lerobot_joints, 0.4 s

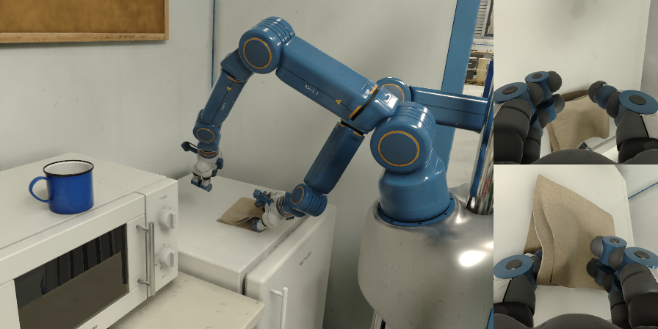R joints -59 93 0 80 55 -51 13, 415 333 894, 81 29 -50, 58 -53 63, 26, tips 0 -25 116, 15 24 117, -15 23 117. L joints 46 40 8 92 23 19 72, 517 470 975, 52 -12 -85, 62 -63 47, 26, tips 0 25 116, 15 -23 117, -15 -24 117. Torso joints 286. Camera -715 722 1426, 91 -27 -31, -27 -96 5
{"right_j1.pos": -58.5, "right_j2.pos": 93.2, "right_j3.pos": 0.5, "right_j4.pos": 80.2, "right_j5.pos": 55.5, "right_j6.pos": -51.5, "right_j7.pos": 13.5, "right_grip.pos": 23, "right_thumb_x.pos": 0.0, "right_thumb_y.pos": -25.2, "right_thumb_z.pos": 115.9, "right_index_x.pos": 14.9, "right_index_y.pos": 23.7, "right_index_z.pos": 116.9, "right_middle_x.pos": -14.9, "right_middle_y.pos": 23.5, "right_middle_z.pos": 117.4, "left_j1.pos": 46.1, "left_j2.pos": 40.2, "left_j3.pos": 7.7, "left_j4.pos": 91.8, "left_j5.pos": 22.9, "left_j6.pos": 19.0, "left_j7.pos": 71.8, "left_grip.pos": 23, "left_thumb_x.pos": 0.0, "left_thumb_y.pos": 25.0, "left_thumb_z.pos": 115.7, "left_index_x.pos": 15.0, "left_index_y.pos": -23.5, "left_index_z.pos": 117.1, "left_middle_x.pos": -15.0, "left_middle_y.pos": -23.7, "left_middle_z.pos": 117.2, "t1.pos": 286.4}

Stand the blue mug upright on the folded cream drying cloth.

{"right_j1.pos": -62.3, "right_j2.pos": 92.5, "right_j3.pos": 1.8, "right_j4.pos": 84.4, "right_j5.pos": 57.6, "right_j6.pos": -54.9, "right_j7.pos": 16.1, "right_grip.pos": 23, "right_thumb_x.pos": 0.0, "right_thumb_y.pos": -25.0, "right_thumb_z.pos": 115.9, "right_index_x.pos": 14.9, "right_index_y.pos": 24.3, "right_index_z.pos": 117.2, "right_middle_x.pos": -14.9, "right_middle_y.pos": 23.3, "right_middle_z.pos": 117.4, "left_j1.pos": 46.2, "left_j2.pos": 40.3, "left_j3.pos": 7.8, "left_j4.pos": 91.8, "left_j5.pos": 22.9, "left_j6.pos": 19.0, "left_j7.pos": 71.7, "left_grip.pos": 23, "left_thumb_x.pos": 0.0, "left_thumb_y.pos": 24.9, "left_thumb_z.pos": 115.7, "left_index_x.pos": 14.9, "left_index_y.pos": -23.4, "left_index_z.pos": 117.1, "left_middle_x.pos": -14.7, "left_middle_y.pos": -24.3, "left_middle_z.pos": 117.3, "t1.pos": 286.7}
